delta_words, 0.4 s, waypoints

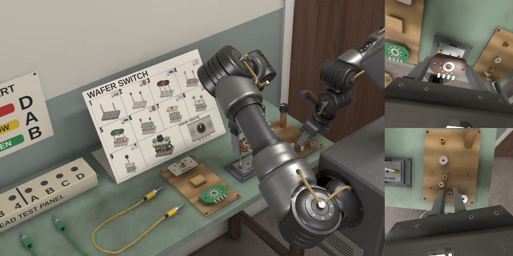R 295 1071 1343, -33 91 26, 62 0 78, 20. L 109 1019 1274, 0 100 0, 75 0 66, 83. Base. Camera 1120, -3 60 80, 100 6 0

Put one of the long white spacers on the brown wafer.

R left 1 L right 5 down 12 away 3 cw 5 close 3 B500500500
